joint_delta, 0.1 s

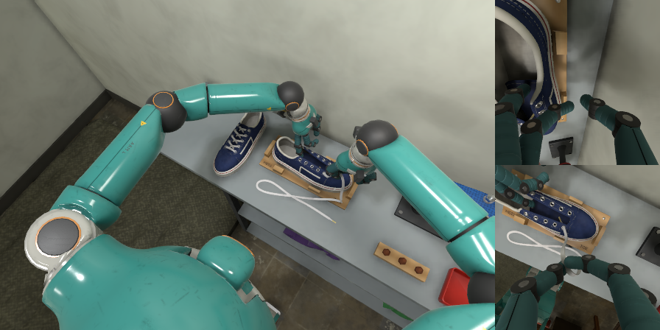R joints 92 52 -78 95 94 -78 124, 495 -119 960, 6 10 -99, 46 -88 -6, 15, tips 0 -17 146, 12 -8 133, -12 38 146. L joints 88 31 -82 62 -89 57 48, 610 20 878, 23 -27 -93, 97 2 23, 37, tips 0 12 145, 12 -72 147, -12 -12 146. Torso joints 485. Base. Camera 144 -131 1693, 31 31 -90, 54 -84 -10

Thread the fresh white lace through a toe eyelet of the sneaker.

R500498500497500500496499t500501499i500500500m500500500 L500500500500499499500499t500500500i500502501m500500500 B500500500
